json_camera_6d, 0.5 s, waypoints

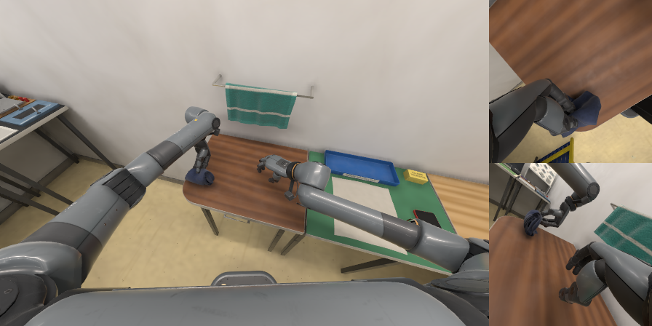R 89 46 664, -20 41 89, -64 -74 19, 39, tips 17 19 124, 26 75 125, 6 75 125, -15 75 121. L -190 31 698, -21 97 -10, -12 -12 -99, 2, tips 15 -35 124, 24 -53 125, 6 -55 124, -13 -48 121. Base. Head -2 52. Camera 1442, 0 -62 -78
{"right": {"position": [0.089, 0.046, 0.664], "rotation": [-0.740, 0.535, -0.408, -0.643, -0.741, 0.193], "gripper": 0.039, "thumb": [0.017, 0.019, 0.124], "index": [0.026, 0.075, 0.125], "middle": [0.006, 0.075, 0.125], "ring": [-0.015, 0.075, 0.121]}, "left": {"position": [-0.190, 0.031, 0.698], "rotation": [0.971, 0.193, -0.141, -0.118, -0.124, -0.985], "gripper": 0.002, "thumb": [0.015, -0.035, 0.124], "index": [0.024, -0.053, 0.125], "middle": [0.006, -0.055, 0.124], "ring": [-0.013, -0.048, 0.121]}, "base": [0.000, 0.000, 0.000], "head": [-0.028, 0.899]}

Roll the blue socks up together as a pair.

{"right": {"position": [0.089, 0.046, 0.664], "rotation": [-0.740, 0.535, -0.408, -0.643, -0.741, 0.193], "gripper": 0.039, "thumb": [0.017, 0.019, 0.124], "index": [0.026, 0.074, 0.125], "middle": [0.006, 0.075, 0.125], "ring": [-0.015, 0.075, 0.121]}, "left": {"position": [-0.175, 0.027, 0.747], "rotation": [0.962, 0.221, -0.161, -0.177, 0.051, -0.983], "gripper": 0.000, "thumb": [0.020, -0.066, 0.110], "index": [0.023, -0.037, 0.117], "middle": [0.006, -0.048, 0.120], "ring": [-0.013, -0.052, 0.121]}, "base": [0.000, 0.000, 0.000], "head": [-0.028, 0.899]}
